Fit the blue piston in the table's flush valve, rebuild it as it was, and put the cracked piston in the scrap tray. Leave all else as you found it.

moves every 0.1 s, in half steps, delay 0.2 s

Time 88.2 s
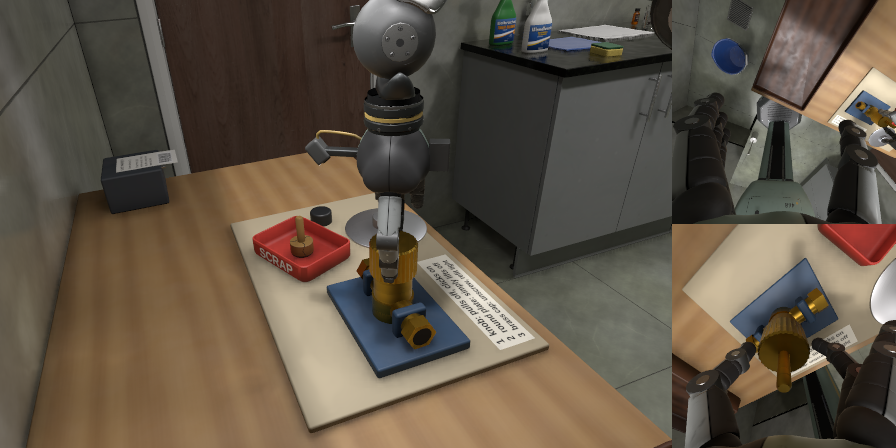C529 R515575370500600500509500600065t500457645i523602630m500540647r477600631e546461422 L561507275500600501431500573126t500576645i523426647m500426647r477426647e639448295

R499502496498390500500t500505500m500495500r500503497e499510520
R500502498500390500500t500505500m500495500
R500502498500424500500t500505500m500495500
R499500496500466500500t500505500m500495500
Rt500501500m500498500
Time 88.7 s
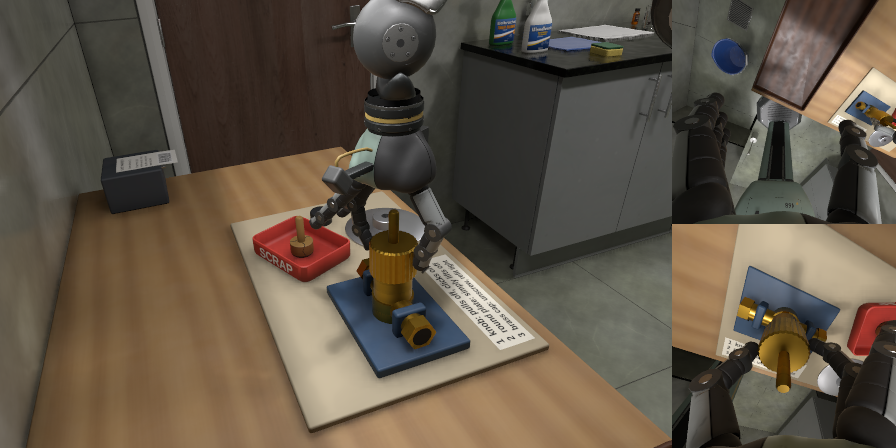C529 R515575370500600500418500558055t500462645i523602630m500535647r477599632e546461422 L561507275500600501431500573126t500576645i523426647m500426647r477426647e639448295

Rt500511498i500498501m500482496r500502499
R499502496500502500500t500521495i500495504m500467489r500499501
R499502496500534500500t500527492i500494505m500460484r500495504
R501500496502578500500i500494505r500494505
R501500496502606500500t500528491i500494505m500460483r500493505
